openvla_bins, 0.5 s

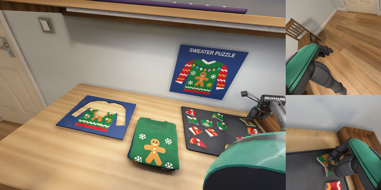R 635 148 707, -8 83 55, 77 -30 56, 5, tips 15 35 125, 24 54 126, 7 56 126, -10 40 63, -22 39 57. L -588 338 2, -8 82 56, 85 35 -40, 96, tips 15 12 123, 21 -106 124, 4 -106 125, -13 -107 122, -28 -104 102. Base. Head -34 27. Camera 495, 8 -83 -56

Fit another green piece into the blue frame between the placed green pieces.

74 84 97 129 111 118 0 128 128 128 128 128 128 128 128 128 128 129 127 129 129 128 128 128 128 128 128 128 255 128 128 128 128 128 128 128 128 128 128 128 128 128 128 128 128 128 128 128 128
